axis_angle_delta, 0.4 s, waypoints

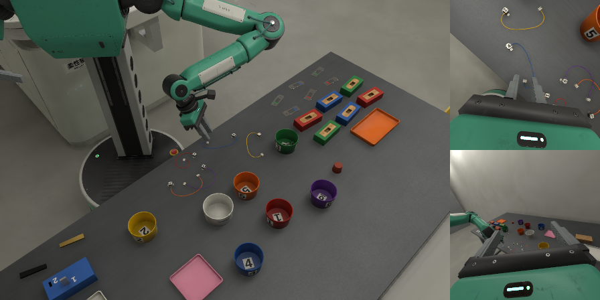R 548 -55 414, 23 97 -7, 97 -23 1, 110. L 366 413 50, 12 42 -90, 96 -30 0, 26. Camera 1259 442 1010, -65 2 -76, 5 100 -1

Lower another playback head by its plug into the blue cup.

right position: 0.0 0.0 0.0; rotation: 0.67 -0.74 0.02 0.1
left position: 0.0 -0.2 -0.5; rotation: -0.11 0.15 0.98 0.3
